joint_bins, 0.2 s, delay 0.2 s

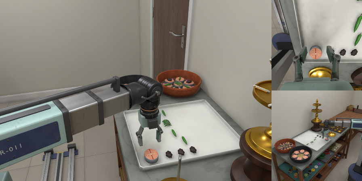R joints 65 87 79 78 0 -86 -68, 315 -557 60, 0 0 -100, 5 -100 0, 61. Torso joints 613. Base. Camera -326 -384 647, 86 -17 -48, -21 -98 -3

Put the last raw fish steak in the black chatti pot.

129 128 128 128 128 127 129 163 128 128 128 128
